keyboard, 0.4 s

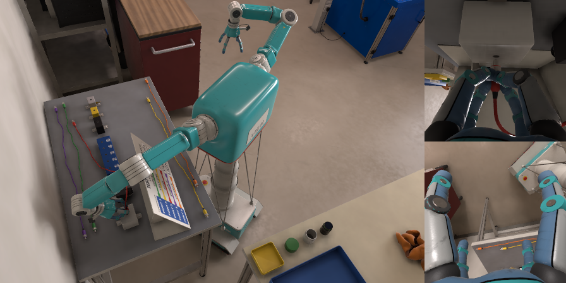R 168 1101 1566, 0 100 0, -57 0 -82, 126, tips 0 -73 123, 72 0 123, 0 72 123, -72 0 123. L -307 1323 644, 63 73 26, -76 50 42, 5, tips 0 3 120, 6 0 122, 0 -15 121, -15 0 121. Base. Camera 1419, 5 78 62, 100 -6 0

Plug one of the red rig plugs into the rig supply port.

L> a4 f3 s2 x5 middle -1 0 0
